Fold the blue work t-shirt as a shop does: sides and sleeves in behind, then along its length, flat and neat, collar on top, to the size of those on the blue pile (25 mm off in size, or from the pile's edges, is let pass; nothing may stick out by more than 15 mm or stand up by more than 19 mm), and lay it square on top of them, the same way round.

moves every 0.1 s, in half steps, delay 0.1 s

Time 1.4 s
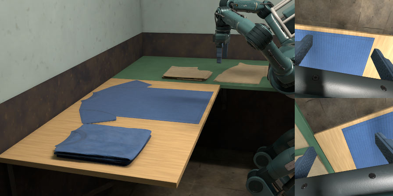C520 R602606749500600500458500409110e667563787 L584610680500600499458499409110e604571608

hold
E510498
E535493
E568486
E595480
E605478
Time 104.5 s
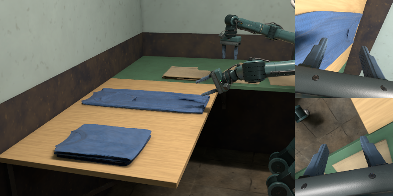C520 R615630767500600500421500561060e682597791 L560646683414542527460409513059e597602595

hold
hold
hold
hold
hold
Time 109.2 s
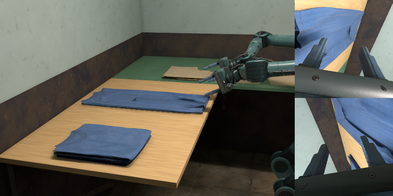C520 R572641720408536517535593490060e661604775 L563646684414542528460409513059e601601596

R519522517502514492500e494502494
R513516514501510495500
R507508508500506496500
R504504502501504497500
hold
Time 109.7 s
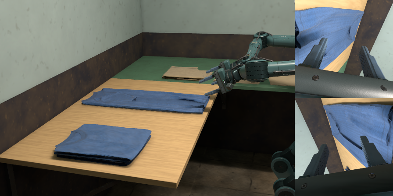C520 R577646725414542528540591486060e660605774 L563646684414542528460409513059e601601596

hold
hold
E505495
E522479
E542459
E551450
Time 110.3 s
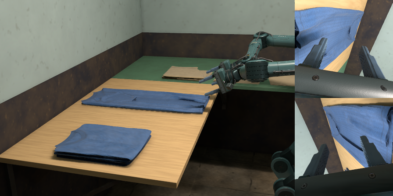C520 R577646725414542529540591487060e660605774 L563646684414542528460409513059e601601596

E540460
hold
hold
hold
hold
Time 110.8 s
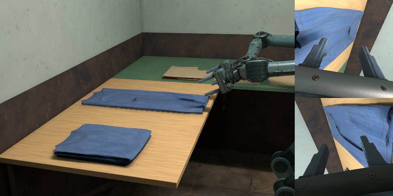C520 R577646725414542529540591487060e660605774 L563646684414542528460409513059e601601596

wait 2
R504504499500500500503 L504504499500500500503
R508510497500500500506 L508510497500500500506
R511518496 L511518496
R513526496500500500506 L515526495500500500506
R515532495 L517532494
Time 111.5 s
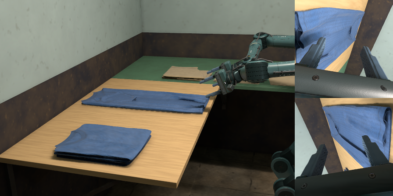C520 R579649724414542529540591487070e660607774 L564649683414542528460409513070e601603596

R517534494500500500506 L518534496500500500506
R515534495 L518536496
R513538496500500500506e499516496 L515536495500502500506
R511540496 L513538496
R509538497 L509538497
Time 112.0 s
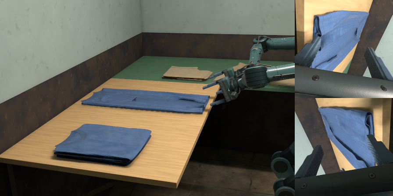C520 R582657723414542529540591487083e660611773 L569657682414543529460409514083e601608596

R506538498 L506540498
R504540499 L504540499
R501540497 L502540499
R502540499 L501540497e502518512
R502540499e498516494 L501540497
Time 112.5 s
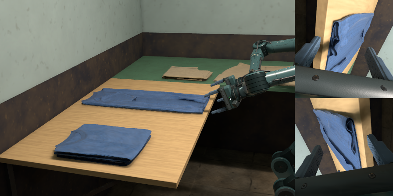C520 R584669722414542529540591487084e660619771 L570669681414543529460410514083e602615598

R500538500e497514492 L500540500
R492536503 L492538503
R485534505 L485534505
R473524509 L475526508
R468516513 L468516511
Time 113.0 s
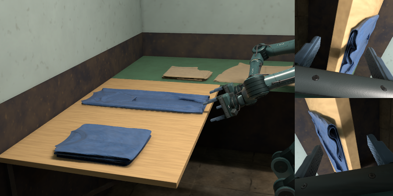C520 R582679723414542529540591487084e659623769 L568679682414543529460410514083e602620601

R468508513 L468508511
R472504509 L472504509
R477500506 L477500508
R485500505 L485500505
R492500503 L492498503
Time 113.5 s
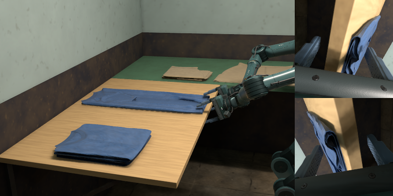C520 R575680725414542529540591487084e658623767 L561681684414543529459410513083e602620602

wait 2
L500500500
hold
R501502504 L499504496
R500506506 L496506495
R500510506 L496508493
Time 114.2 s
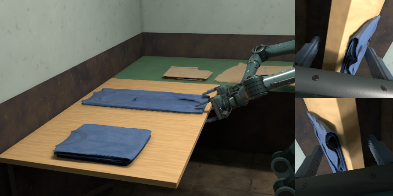C520 R574681726414542529540591487084e658623767 L560681684414543529459410513083e603621602

R501510508 L496510493
R503510508e501496504 L495510491
R501510508497498499500 L495510491
R500508506 L497510492
R500506506500500500500 L498508494
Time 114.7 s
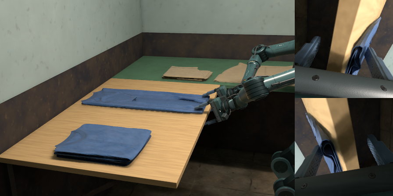C520 R574683728414543528540590486084e659623768 L559683682414543529460410513083e603622601

R501506502
R500502500
L500500500
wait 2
R500502500 L500502500
hold
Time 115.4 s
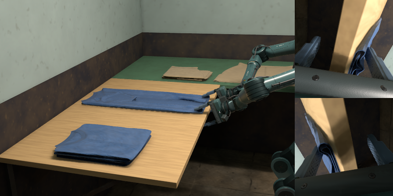C520 R574684729414542528540591486084e659624768 L558684682414543529460410513083e603622601

R502504499 L502504499
R504504499 L506504498
R508504497 L507504496
R512504498 L510504492
R514504498 L512504492
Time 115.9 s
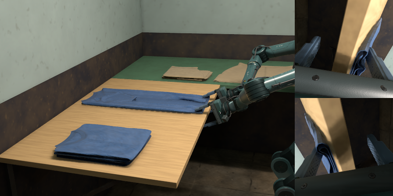C520 R575685728414542528540591486084e659624768 L559685681414543529460410513084e603623600

R514504498 L512502492
R516504497 L512500492
R516504497 L512502492
R513504496 L512504492
R513504496 L513504494
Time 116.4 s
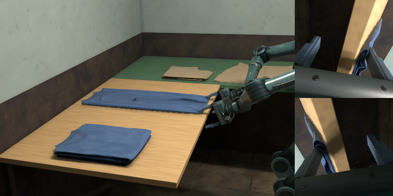C520 R579686727414542528540591487084e661625769 L563686679414543529459410513083e604624598

R514504498 L515504493
R516504497 L514504491
R515504495 L512504492
R515504495 L512502492
R514504498 L512502492
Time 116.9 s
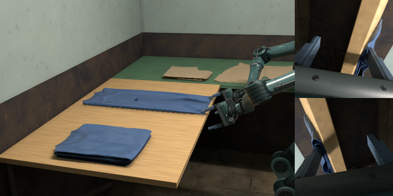C520 R583687727414542528540591487084e662626770 L566686677414543529460409513084e604624596

R513504496 L511504494
R509504497 L509504495
R506504500 L507502496500500500500
R504504501
hold
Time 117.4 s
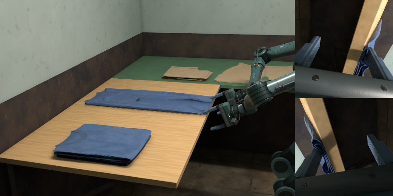C520 R585687726414542528540591487084e663627770 L569686675414542529460409513084e605625595

hold
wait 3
R502494499499502498500 L500496500
R504486499499502498490 L502488499497500499490
R503482497 L505482503
R505482496499500498479 L506482506500500500482
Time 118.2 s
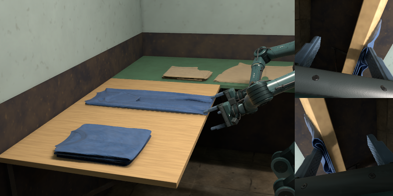C520 R586685726414542529540591486083e663627771 L569685675414543529460409514079e605624595

R505484496 L508484504
R505486496500500500484 L506486500500500500485
R501488497 L502488499
R498488501500500500485 L498490501500500500485
R496490501 L496490501
